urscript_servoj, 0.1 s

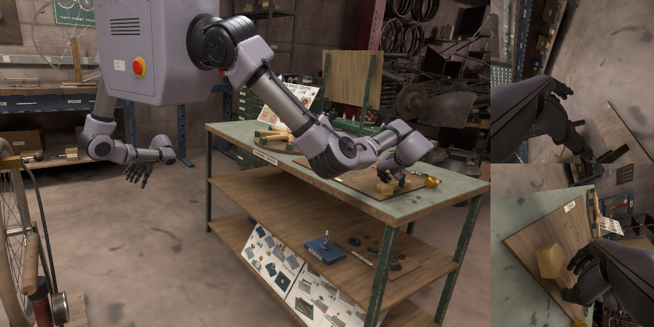R joints 17 42 77 75 -59 -99, 581 -509 839, 57 -21 -79, 34 94 0, 35, tips 15 22 124, 23 71 126, 5 72 125, -11 40 66, -27 38 60. L joints -20 12 95 -24 -95 69, 188 445 667, -52 1 -85, -22 -97 12, 96, tips 15 12 123, 26 -105 124, 5 -106 125, -16 -106 122, -40 -102 103. Torso joints 433. Base. Camera -521 -715 1232, 74 58 -33, 63 -78 4
servoj([0.3029, 0.7303, 1.3492, 1.3005, -1.0376, -1.7260]) # right
rq_move(163) # right
set_thumb([0.015, 0.022, 0.124]) # right
set_index([0.023, 0.071, 0.126]) # right
set_middle([0.005, 0.072, 0.125]) # right
set_ring([-0.011, 0.040, 0.066]) # right
set_little([-0.027, 0.038, 0.060]) # right
servoj([-0.3465, 0.2100, 1.6535, -0.4238, -1.6590, 1.2093]) # left
rq_move(0) # left
set_thumb([0.015, 0.012, 0.123]) # left
set_index([0.026, -0.105, 0.124]) # left
set_middle([0.005, -0.106, 0.125]) # left
set_ring([-0.016, -0.106, 0.122]) # left
set_little([-0.040, -0.102, 0.103]) # left
set_torso([0.433])
set_base([0.000, 0.000, 0.0000])

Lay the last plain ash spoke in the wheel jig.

servoj([0.3039, 0.7179, 1.3232, 1.3022, -1.0274, -1.7546]) # right
set_thumb([0.015, 0.021, 0.124]) # right
set_index([0.023, 0.072, 0.126]) # right
set_little([-0.027, 0.038, 0.059]) # right
set_base([0.000, 0.000, 0.0003])
